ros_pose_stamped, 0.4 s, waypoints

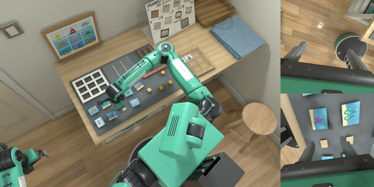R 464 37 72, 0 0 -100, 99 -15 0, 68. L 423 523 266, 0 0 -100, 0 -100 0, 110. Base. Camera 75 247 1188, 29 -30 -91, -67 -74 3
right_pose: {position: {x: 0.4641, y: 0.0367, z: 0.0717}, orientation: {x: 0.757, y: 0.653, z: -0.002, w: 0.001}}
right_gripper: {position: 0.0675}
left_pose: {position: {x: 0.4231, y: 0.5227, z: 0.2658}, orientation: {x: 1.000, y: 0.000, z: -0.001, w: 0.001}}
left_gripper: {position: 0.1100}
base: {forward: 0.0000, left: 0.0000, turn_left: 0.000}

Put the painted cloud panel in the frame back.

right_pose: {position: {x: 0.4687, y: 0.1680, z: 0.0635}, orientation: {x: 0.752, y: 0.659, z: -0.001, w: -0.002}}
left_pose: {position: {x: 0.4232, y: 0.5227, z: 0.2660}, orientation: {x: 1.000, y: 0.000, z: 0.000, w: 0.000}}
